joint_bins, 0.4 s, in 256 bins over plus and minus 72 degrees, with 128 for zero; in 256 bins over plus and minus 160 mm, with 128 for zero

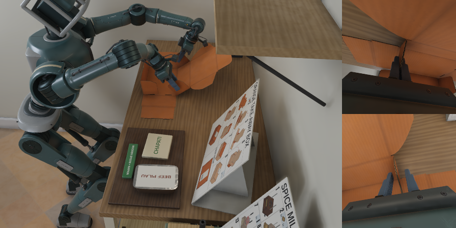R joints 119 5 -121 98 -102 63 -77, 521 10 65, 58 -5 -81, -10 -99 -1, 30. L joints 100 20 -115 42 -62 109 -167, 544 254 59, -43 5 -90, -9 -100 -1, 2. Torso joints 253. Base. Camera 423 -1293 968, 4 77 -63, 100 -5 1

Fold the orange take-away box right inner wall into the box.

141 148 139 153 141 132 128 45 139 152 129 177 117 99 150 0 128 128 128 128
